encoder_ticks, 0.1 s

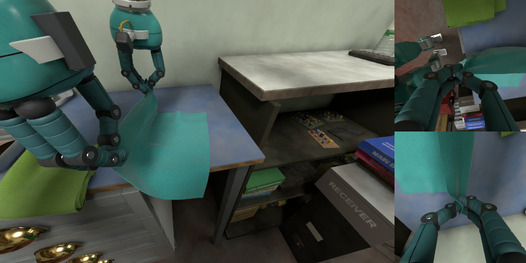R joints 118 18 -123 69 -54 45 155, 547 39 919, 20 9 -98, 11 99 12, 0, tips 0 -4 145, 12 2 147, -12 4 148. L joints 140 29 -141 124 -53 17 57, 327 67 919, 2 -10 -100, 97 -26 4, 0, tips 0 0 144, 12 -3 147, -12 2 145. Torso joints 487. Base. Head -11 40. Camera 191 -18 1054, 75 -15 -65, -20 -98 0
3387,2256,650,2838,1430,2560,3816,0,0,-4,145,12,2,147,-12,4,148,3644,2374,439,3461,1450,2238,2696,0,0,0,144,12,-3,147,-12,2,145,487,0,0,2048,1917,2505

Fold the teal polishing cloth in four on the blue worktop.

3388,2333,652,2910,1430,2512,3813,0,0,16,133,12,-14,137,-12,-16,137,3650,2359,475,3436,1472,2286,2693,0,0,-18,133,12,15,137,-12,14,138,487,0,0,2048,1917,2505
